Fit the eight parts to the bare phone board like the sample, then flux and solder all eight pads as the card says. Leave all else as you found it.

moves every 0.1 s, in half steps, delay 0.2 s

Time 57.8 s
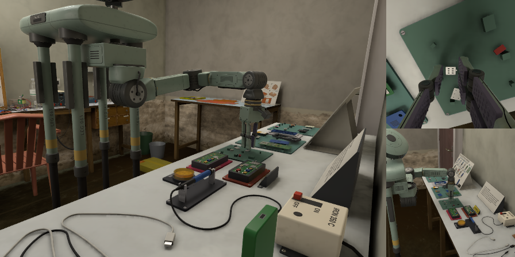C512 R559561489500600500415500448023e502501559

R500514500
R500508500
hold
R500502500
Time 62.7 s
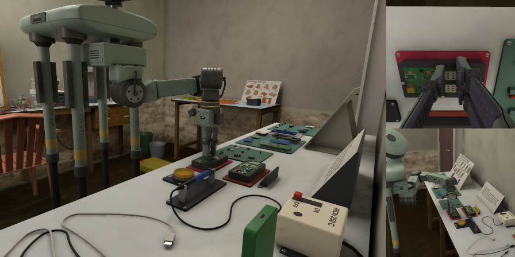C512 R515559458500600501560500580018e512507547

hold
hold
R500496500
R500490498
R507490495
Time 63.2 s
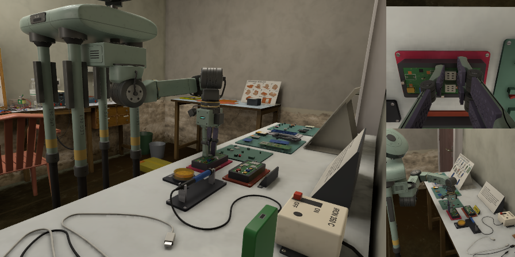C512 R515559458500600501560500580020e512506547

R511496492
R509500492
hold
R502500500
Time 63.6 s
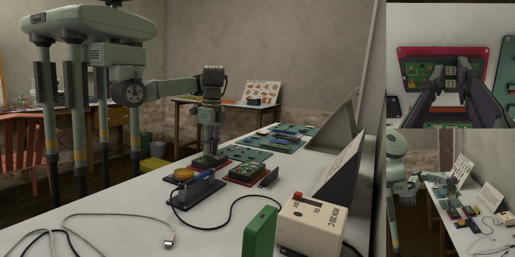C512 R517558456500600501560500580020e513506546

R500500500500500500480
hold
R500500500
hold
hold
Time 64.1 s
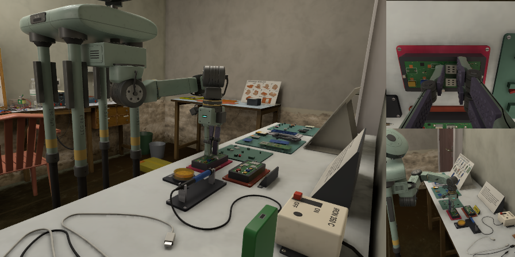C512 R517558456500600501560500580015e513506546

hold
R500502500
R500504500
R500508500
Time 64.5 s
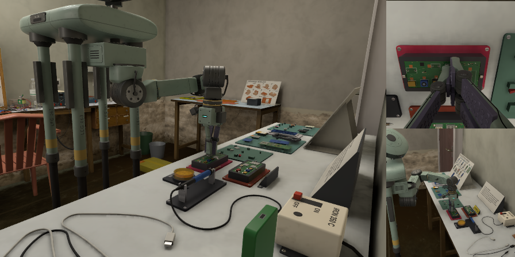C512 R517558456500600501560500580000e513506546

R500514500
R500520500
R502524500
R502532500
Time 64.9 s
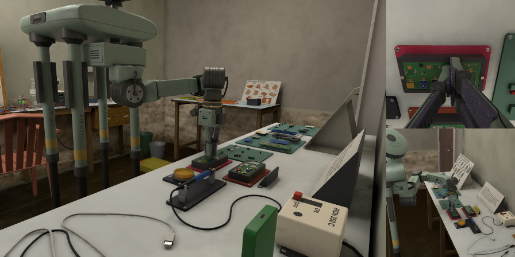C512 R517559456500600501560500580000e513506546

R502538500
hold
R504504497500500500500
hold
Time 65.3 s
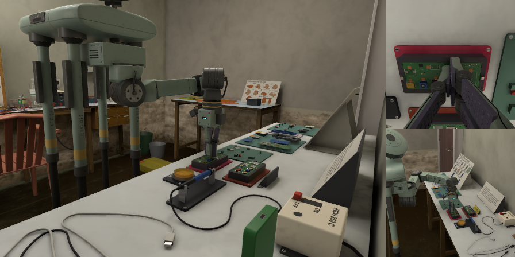C512 R517559456501600500560499580000e513507546

hold
hold
hold
hold
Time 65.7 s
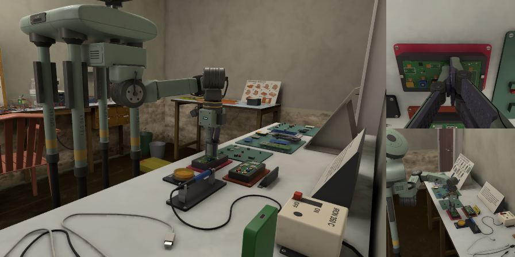C512 R517559456501600500560499580000e513506546

R500502500
R500500500
R500498500500500502516
hold
R500492500
R505482503500498502500
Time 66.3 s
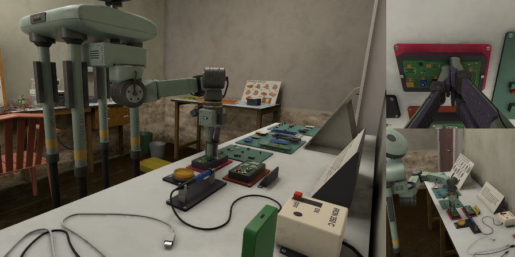C512 R517559456500600500560500580001e513506546

R518472511500494502500
R549476527500484500500
R575486541500476500500
R593496550500470500500
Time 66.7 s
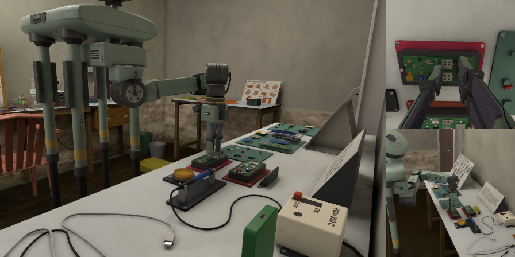C512 R520555458499600500558500582022e513505546

R598502553500470500500
R589510549502472498500
R571518539502478498500
R545528525500484498500
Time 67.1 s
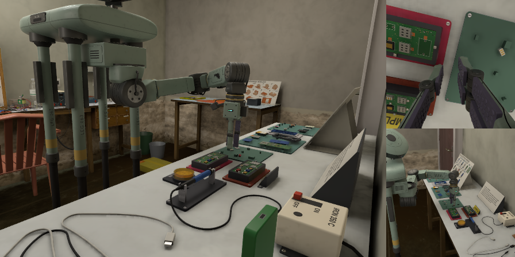C512 R539554468499600500540501592022e509505552

R522530511
R506520501
hold
hold
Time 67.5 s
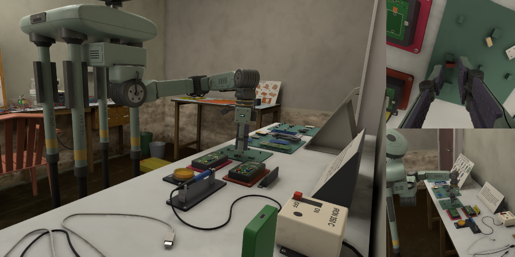C512 R547560473499600500531500595022e508507554

hold
R504506499
R508512497502502500500
R508516497
R504514497
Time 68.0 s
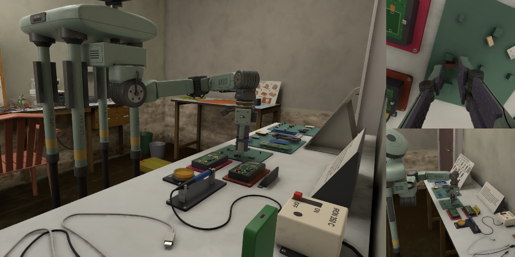C512 R548561473500600500531500595022e508508553

R502512500
R500508500
hold
hold
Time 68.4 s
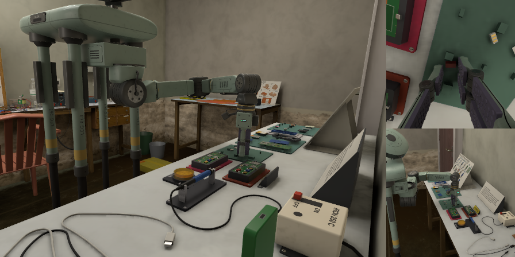C512 R548563472500600501532499595022e509509553

hold
R500500500500500500490
hold
hold
hold
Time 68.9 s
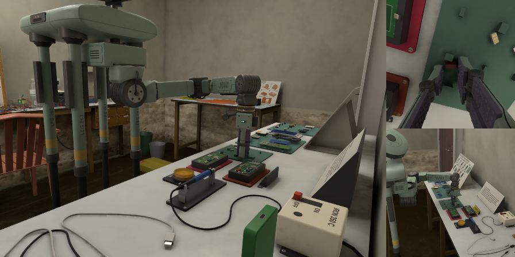C512 R548564472500600501532499595021e509509553

hold
hold
R500488500500500500496
R500476500500496498500
R497474505499480496500
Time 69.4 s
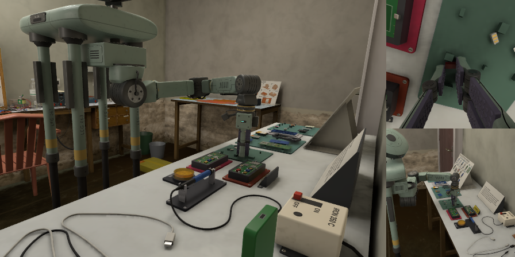C512 R548563472500600501532499595016e509509553

R491482509497462492500
R488492514498446490500
R488496514500436488500
R486500514502432486500
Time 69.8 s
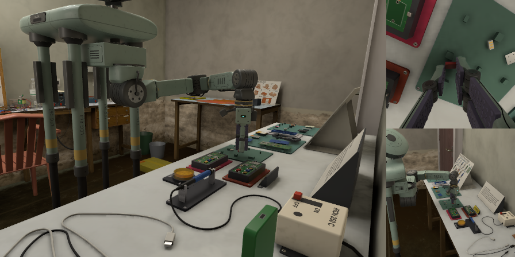C512 R547559473504600500514500599016e507507554

R484500513502432486500
R484500513504432487500e496484503
R486498512504432489500
R485500510506432489500
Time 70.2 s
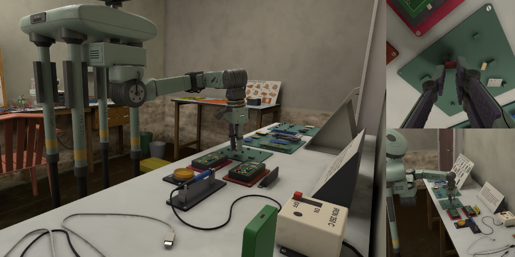C512 R544559476513599505465499594016e504503557

R485500510508432489500
R485500508511434490500
R487504508509440492500e514466471
R491514506506462497500e506462477
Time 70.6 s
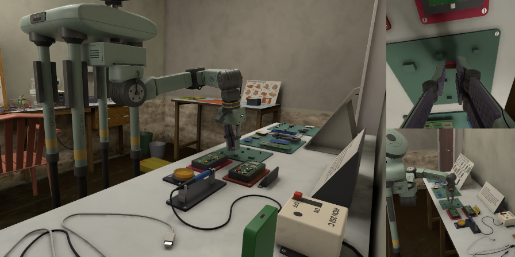C512 R540559479515597519421500562016e506497554

R494524503502482498500e502478488
R498522500
R500514500500500500500
hold
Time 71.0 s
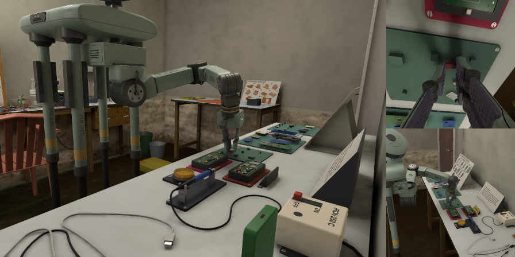C512 R539562479513596525411500546016e507492551

R500502500500500500510
R500500500500500500506
hold
hold
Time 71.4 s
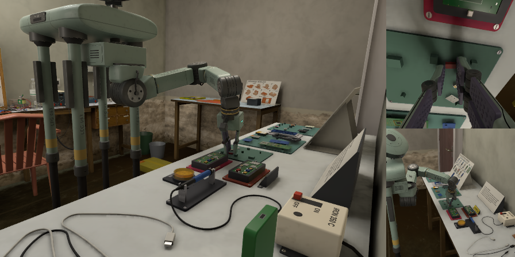C512 R539563479513596525412500547023e507493551

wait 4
R500494500496500503500
R500488500491500506500
R500488500481500509500
R500492498474500514500
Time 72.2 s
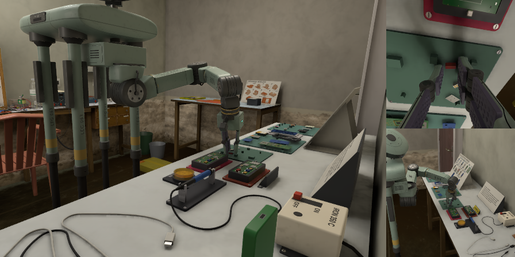C512 R539563479512596524412500547022e507493551

R500498498470500517500
R500500498474500514500
R500500500483500509500
R500500500
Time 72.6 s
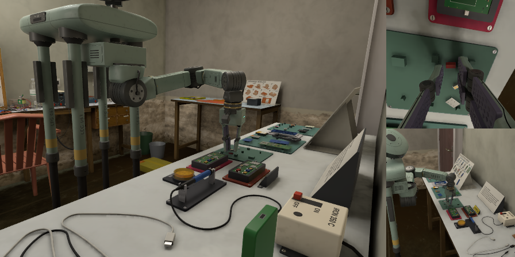C512 R539561479502600505412500547022e501500560

hold
R500502500500500500478
R500502500
hold
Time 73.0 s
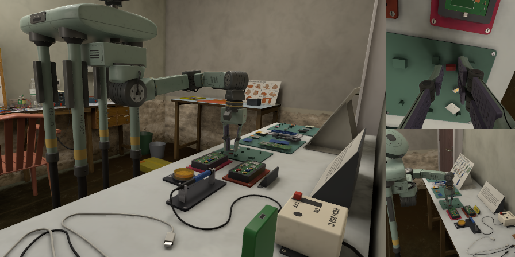C512 R539561479500600500412500547022e500502561

R498502500
hold
R500500500
hold
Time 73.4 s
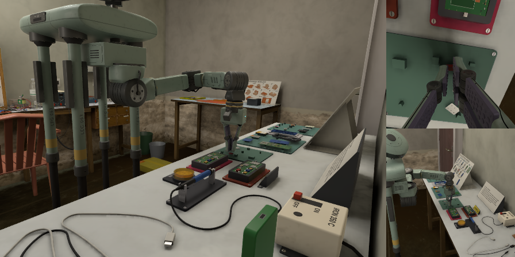C512 R539561479500600500412500547002e500502561

R500502500
R500504500
R500506500
R500506500
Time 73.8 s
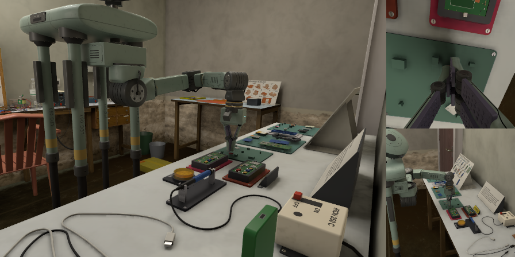C512 R539561479500600500412500547000e500502561

R500506500
R500504500
R500504498
hold
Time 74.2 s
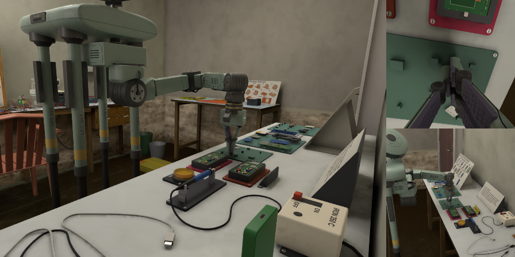C512 R539563479500600500412500547000e500502561

R497502496
R497504496
hold
hold
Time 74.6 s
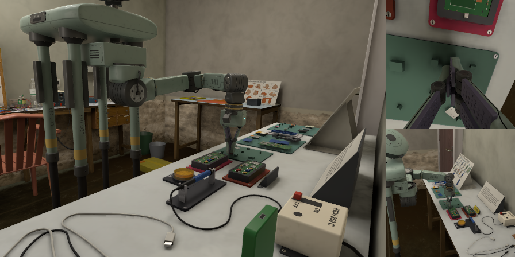C512 R539563479500600500412500547000e501503561

R500500500
R500498500
R500496500
R500492500500500500530
R500488500
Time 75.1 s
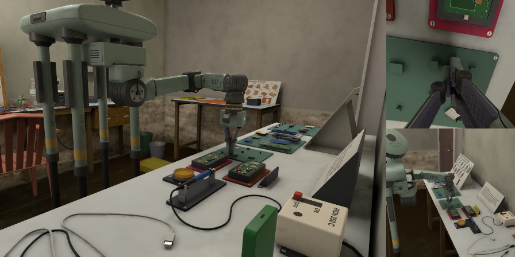C512 R539563478500600500412500547000e501502560

R500486500
R500488500
R500490500
hold
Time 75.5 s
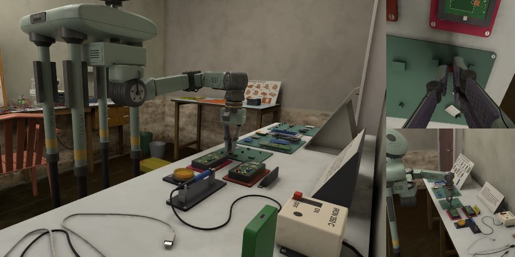C512 R539561478500600500412500547012e501501560

hold
hold
R502498500500516500485
R502496500500534500500
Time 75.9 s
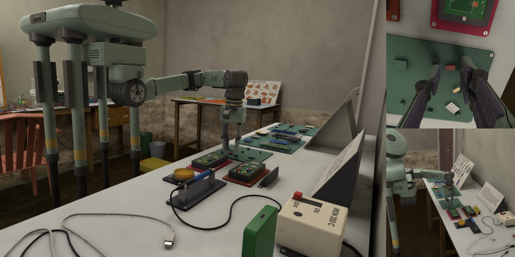C512 R539560478500600500412500547030e501501560

R500496500500556500500
R500500500500576500500
R500500502500588500500
R500500502500590500500
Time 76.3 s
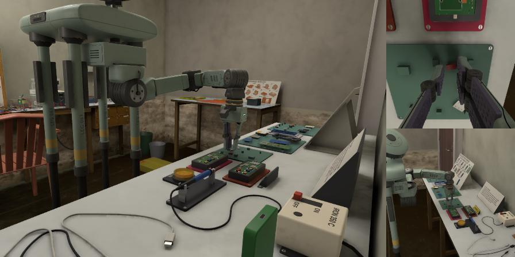C512 R539559478500600500429500571015e501502560

R500500500500592500500
R500500500500592500500
R502500500500590500500
R502502500500584500500
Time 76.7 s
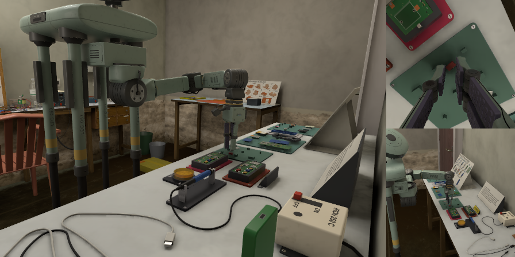C512 R539559479500600500479500598015e501505561

R500504500502568500500
R500504500502548500500
R500502500500526500500
hold
